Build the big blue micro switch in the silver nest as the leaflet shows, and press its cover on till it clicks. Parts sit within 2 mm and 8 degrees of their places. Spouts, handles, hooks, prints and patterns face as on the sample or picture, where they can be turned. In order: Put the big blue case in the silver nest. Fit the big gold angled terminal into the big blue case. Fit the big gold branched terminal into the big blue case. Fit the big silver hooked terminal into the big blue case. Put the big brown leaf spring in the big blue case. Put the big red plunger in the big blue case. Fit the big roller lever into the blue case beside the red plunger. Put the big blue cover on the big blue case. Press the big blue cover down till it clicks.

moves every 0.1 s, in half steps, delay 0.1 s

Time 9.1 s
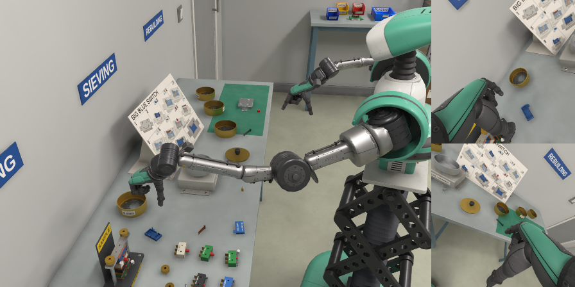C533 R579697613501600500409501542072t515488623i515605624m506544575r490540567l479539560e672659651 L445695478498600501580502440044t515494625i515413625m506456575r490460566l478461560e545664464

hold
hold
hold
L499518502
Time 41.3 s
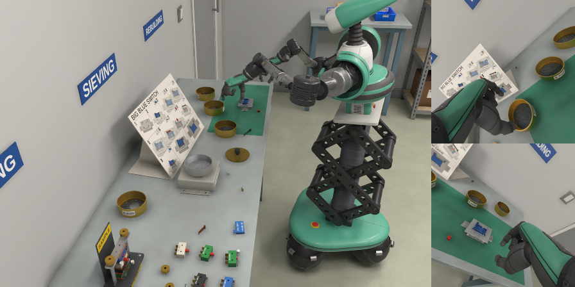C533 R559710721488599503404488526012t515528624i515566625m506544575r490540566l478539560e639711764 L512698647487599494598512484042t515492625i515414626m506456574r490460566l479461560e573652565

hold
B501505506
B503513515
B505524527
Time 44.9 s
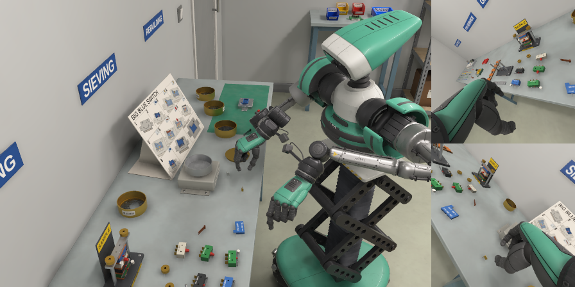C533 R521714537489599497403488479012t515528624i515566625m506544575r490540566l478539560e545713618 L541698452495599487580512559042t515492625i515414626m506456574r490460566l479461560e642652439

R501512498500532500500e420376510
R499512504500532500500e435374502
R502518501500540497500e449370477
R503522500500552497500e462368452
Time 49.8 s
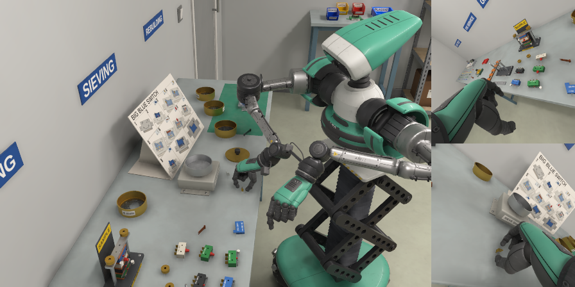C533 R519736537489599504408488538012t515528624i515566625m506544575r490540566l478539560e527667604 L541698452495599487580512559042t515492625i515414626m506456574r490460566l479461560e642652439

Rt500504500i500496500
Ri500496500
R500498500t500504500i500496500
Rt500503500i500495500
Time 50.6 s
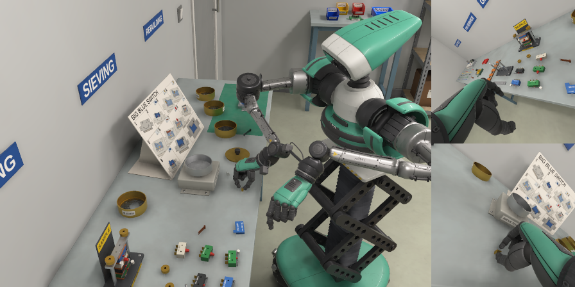C533 R519736538489599505408488538002t515534624i516557626m506544575r490540566l478539560e527667605 L541698452495599487580512559042t515492625i515414626m506456574r490460566l479461560e642652439

Rt500503500i500495500
Rt500503501i500496500
Rt500504500
Rt500505500
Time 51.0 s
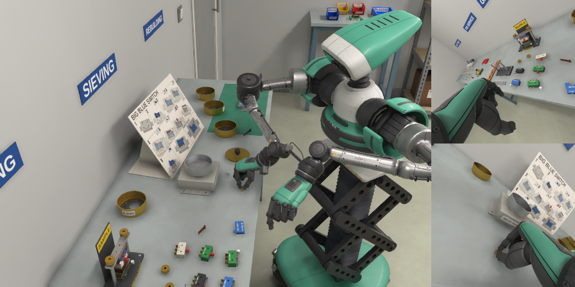C533 R519736538489599505408488538000t515537624i516552626m506544575r490540566l478539560e527667605 L541698452495599487580512559042t515492625i515414626m506456574r490460566l479461560e642652439

R500496500t500503499i501496499m500500499
R500490500t501506498i502491497m500500497r500500498l501500498
R500486500t501507497i502489496r500500497e500484500
R502482501t501509497m500500497l501500497e500474497
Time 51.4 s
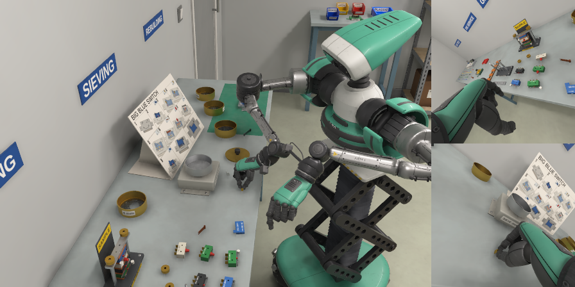C533 R519735538489599505408488538000t515539625i517551626m506544573r490540566l478539559e527667606 L541698452495599487580512559042t515492625i515414626m506456574r490460566l479461560e642652439

R502476501m500500497r500500497e501466496
R501470498m500500497r500500497l501500498e501468498
R500464497m500500497r500500497l501500498e502462501
R500466500e503460500
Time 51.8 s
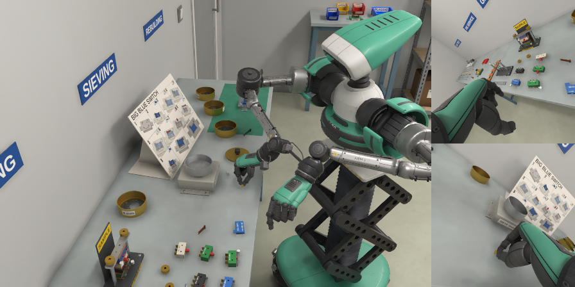C533 R519730538489599505408488538000t515539624i517550625m506544570r490540562l479539556e527661605 L541698452495599487580512559042t515492625i515414626m506456574r490460566l479461560e642651439

R502478501m500500497r500500497l500500498e502474501
Re501488498
R500500500m500500497r500501497l500500498
hold
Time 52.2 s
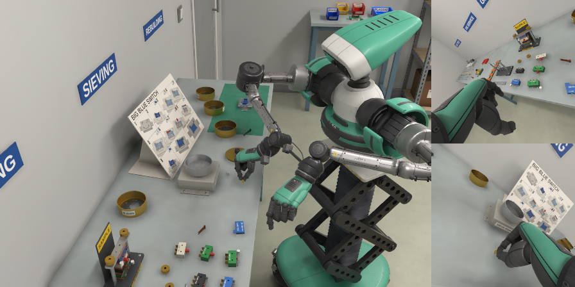C533 R519726538489599505408488538000t515539624i517550625m506544566r490540559l479540554e528655605 L541698452495599487580512559042t515492625i515414626m506456574r490460566l479461560e642652439

Rm500501497l500501498
hold
Rr500501499l500501499
R503498500
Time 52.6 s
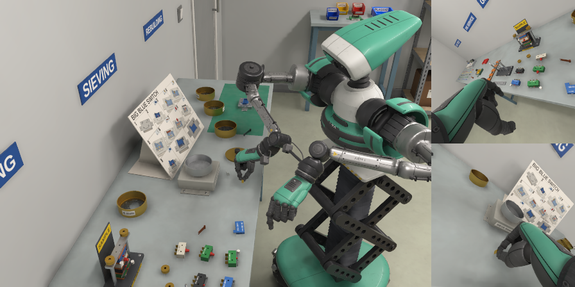C533 R519726538489599505408488538000t515539624i517550625m506545563r490541557l478540552e528655605 L541698452495599487580512559042t515492625i515414626m506456574r490460566l479461560e642652439

hold
R501500498r499501499l500501499
hold
R500500500
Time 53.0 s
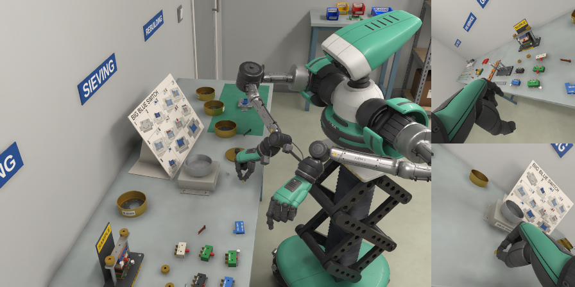C533 R519726538489599505408488538000t515539624i517550625m506545563r490542556l478541551e528655605 L541698452495599487580512559042t515492625i515414626m506456574r490460566l479461560e642652439

R496488502500502500500e502488501
R490470502500508500500e504468501
R477454502500520500500e511448491
R466446503498538499500e517440477
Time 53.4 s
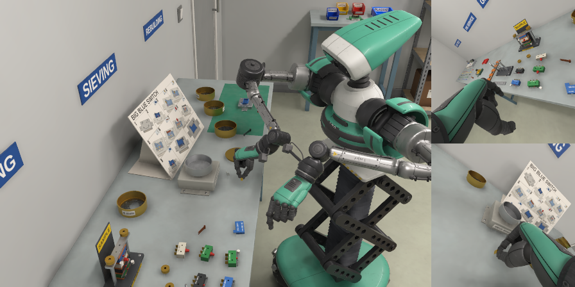C533 R517722539489599505410488542000t515539624i517550625m506545563r490542556l478542551e528652605 L541698452495599487580512559042t515492625i515414626m506456574r490460566l479461560e642652439

R458446503498550499500e518448470
R456450502500556500500e517468467
R456458505500556500500e512488468
R458462506500556500500t502510497i501492497r500501500e514488462
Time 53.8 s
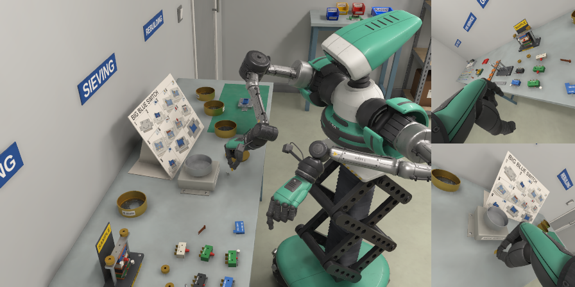C533 R509712539492599508431488571000t515539624i517550625m506545563r490542556l478542551e532642599 L541698452495599487580512559042t515492625i515414626m506456574r490460566l479461560e642651439

R459464505500556500500e515490461
R461464503500556500500e514500456
R466472505500550500500e514500459
R473478503500540500500e513502466
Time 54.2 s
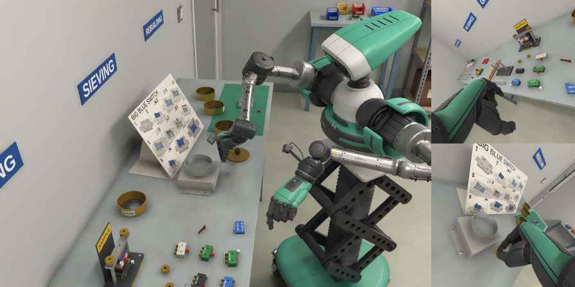C533 R500704540496599511464488593000t515539624i517550625m506545563r490543556l478542550e534641591 L541698452495599487580512559042t515492625i515414626m506456574r490460566l479461560e642652439

R482484503500524500500e508502475
R493496502500510500500
hold
hold
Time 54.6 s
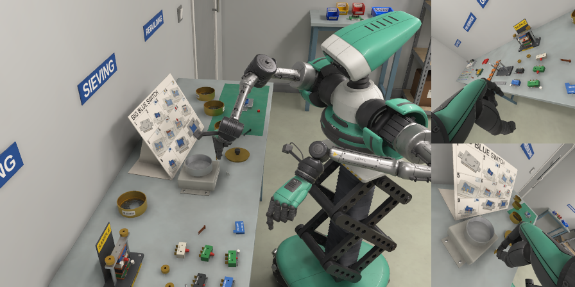C533 R497702541498599512479488597000t515539624i517550625m506545563r490543556l478542550e536641586 L541698452495599487580512559042t515492625i515414626m506456574r490460566l479461560e642652439

R500500500
B499499499
B497494496
B495488491
B492481486
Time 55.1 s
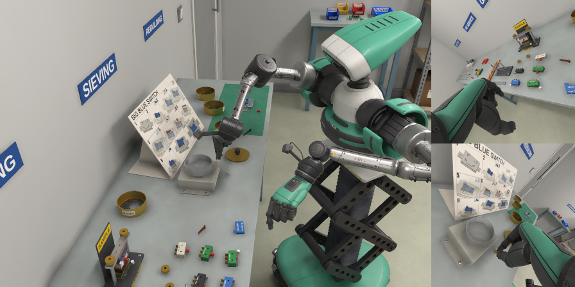C533 R497702541498599512479488597000t515539624i517550625m506545563r490543556l478542550e536641588 L540699452495599487580512559042t515492625i515414626m506456574r490460566l479461560e641652440

B488474481
B485468477
B482463473
B480459469
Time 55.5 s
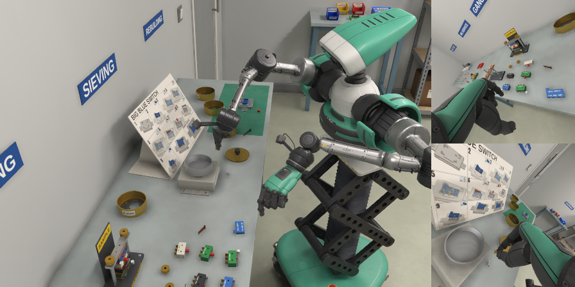C533 R497702560498599512484488598000t515539624i517550625m506545563r490543556l478542550e538641604 L535699468494599487583512555042t515492625i515414626m506456574r490460566l479461560e636652450

B478455466
B476452463
B474448461
B474446459
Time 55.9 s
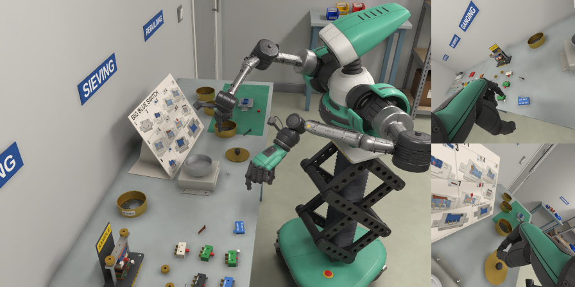C533 R499702593499599512493488599000t515539624i517550625m506545563r490543556l478542550e545641633 L528699499493599488588512546042t515492625i515414626m506456574r490460566l479461560e627652471

B473445459
B473445459
B473446459
B474447459
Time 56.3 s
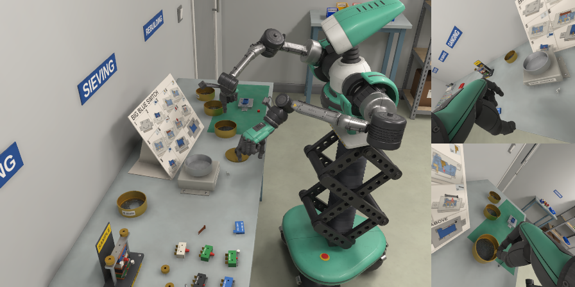C533 R506702634501599512505488599000t515539624i517550625m506545563r490543556l478542550e556641668 L524698537492599488593512536042t515492625i515414626m506456574r490460566l479461560e618652497

B474449461
B476451464
B478455466
B481459469
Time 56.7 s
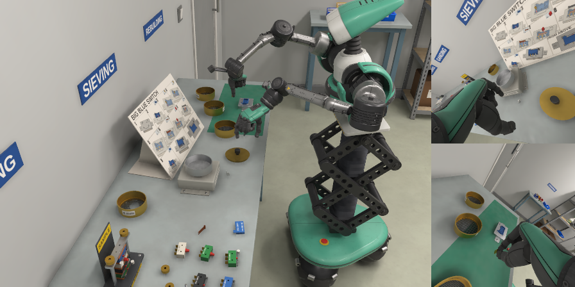C533 R518702672502599511517488598000t515539624i517550625m506545563r490543556l478542550e571641699 L525698573490599489596512525042t515492625i515414626m506456574r490460566l479461560e613652523

B483464473
B486469477
B488475482
B491482486
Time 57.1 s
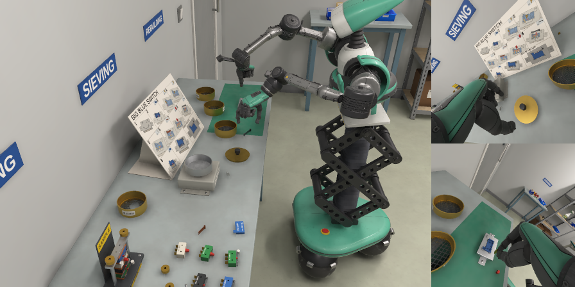C533 R528702698503599511524488596000t515539624i517550625m506545563r490543556l478542550e584641721 L527698599490599490598512517042t515492625i515414626m506456574r490460566l479461560e611652542

B494489491
B498495496
hold
hold
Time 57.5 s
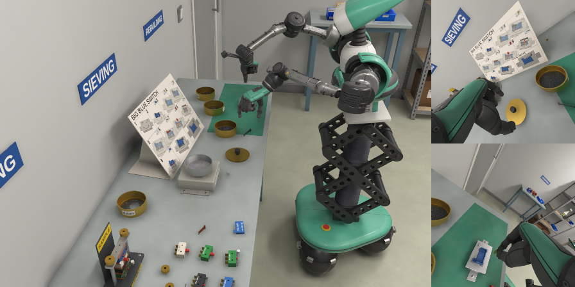C533 R533702707503599511527489596000t515539624i517550625m506545563r490543556l478542550e589641728 L529698608489599490598512514042t515492625i515414626m506456574r490460566l479461560e611652548

hold
hold
hold
hold
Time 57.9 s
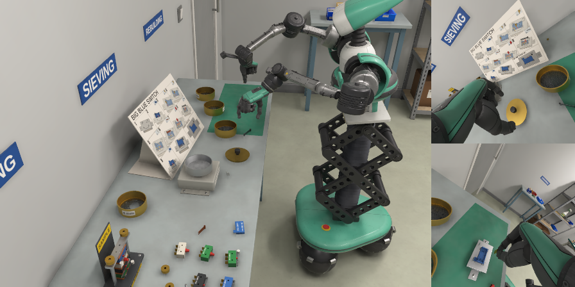C533 R532702706503599511527488595000t515539624i517550625m506545563r490543556l478542550e588641728 L528698607489599491598512514042t515492625i515414626m506456574r490460566l479461560e611652548

hold
R506522502500502500500 L503510521497500503500
R515546505 L508520549493498508500
R518580507500504500500 L512532581488498514500
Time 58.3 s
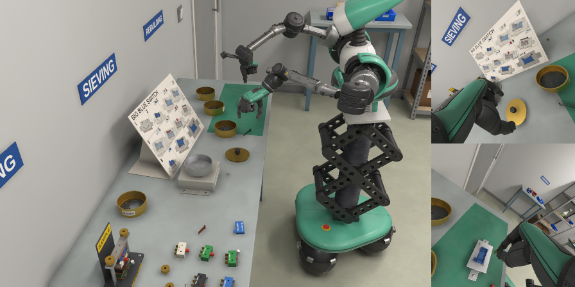C533 R533703706503599511528488595000t515539624i517550625m506545563r490543556l478542550e588642729 L529699609489599490598513514042t515492625i515414626m506456574r490460566l479461560e610652549

R516598509500504500500 L512538603486498520500e411460573
R515594507 L514544612485498521500e397460599
R509568505500502500500 L514546612483496520500e393472619
R504536501 L516548611484496518500e398492637
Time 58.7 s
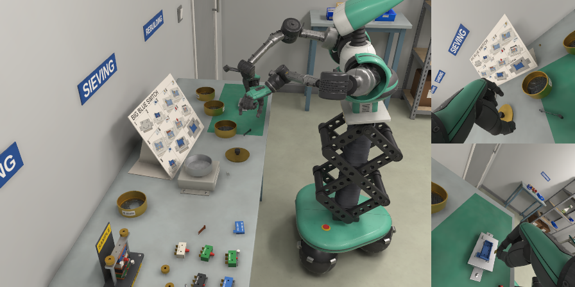C533 R537722708504599512530488595000t515539624i517550625m506545563r490543556l478542550e586650731 L530706627476595480595527514042t515492625i515414626m506456574r490460566l479461560e593644563

L516546611486498520500e412508649
Re500500500 L516546611485498521500e428524652
L516544611483498520500e445536653
L516546611483498520500e464546656
